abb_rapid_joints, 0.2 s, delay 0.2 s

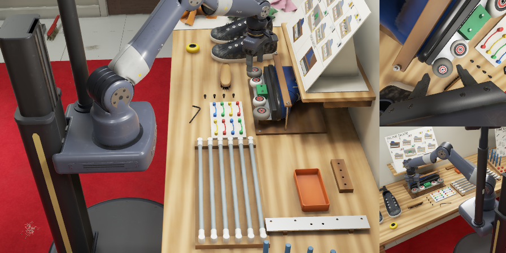R joints -38 58 53 0 68 72, 532 364 102, 0 0 -100, -57 -82 0, 68. Torso joints 464. Base. Camera 326 -1271 1144, -2 78 -63, 100 0 -4
MoveAbsJ [-37.6,58.3,53.4,0.0,68.5,72.4], vmax, fine, tool0;
g_MoveTo 68.2;
Set_torso [463.9];
Set_base [0.0,0.0,0.0];

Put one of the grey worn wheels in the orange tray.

MoveAbsJ [-37.4,58.5,53.5,0.0,68.1,72.2], vmax, fine, tool0;
Set_base [0.0,-0.1,0.0];
